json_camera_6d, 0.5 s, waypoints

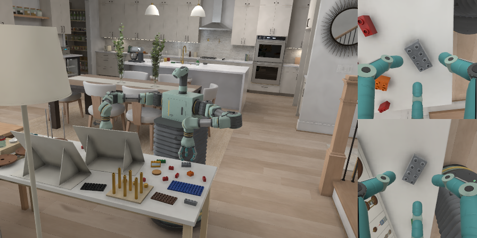R -520 152 1982, -4 95 30, 72 -18 67, 61, tips 0 -47 147, 30 17 147, -30 17 147. L 53 254 1803, -5 95 29, -3 -30 95, 60, tips 0 46 147, 30 -17 147, -30 -17 147. Base. Camera 833, 5 -95 -29
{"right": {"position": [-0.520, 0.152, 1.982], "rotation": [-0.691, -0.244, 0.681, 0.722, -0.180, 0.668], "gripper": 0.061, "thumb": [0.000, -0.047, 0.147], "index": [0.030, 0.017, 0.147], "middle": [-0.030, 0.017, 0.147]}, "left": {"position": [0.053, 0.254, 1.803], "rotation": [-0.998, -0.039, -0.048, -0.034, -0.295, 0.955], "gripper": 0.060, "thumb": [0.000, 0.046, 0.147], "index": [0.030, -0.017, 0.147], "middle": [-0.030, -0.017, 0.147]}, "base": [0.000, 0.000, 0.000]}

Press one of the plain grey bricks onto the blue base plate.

{"right": {"position": [-0.527, 0.173, 1.988], "rotation": [-0.718, -0.237, 0.654, 0.694, -0.178, 0.697], "gripper": 0.026, "thumb": [0.000, -0.022, 0.147], "index": [0.017, 0.010, 0.147], "middle": [-0.017, 0.010, 0.147]}, "left": {"position": [0.054, 0.258, 1.803], "rotation": [-0.998, -0.040, -0.042, -0.028, -0.294, 0.955], "gripper": 0.027, "thumb": [0.000, 0.024, 0.146], "index": [0.018, -0.010, 0.146], "middle": [-0.017, -0.010, 0.146]}, "base": [0.000, 0.000, 0.000]}
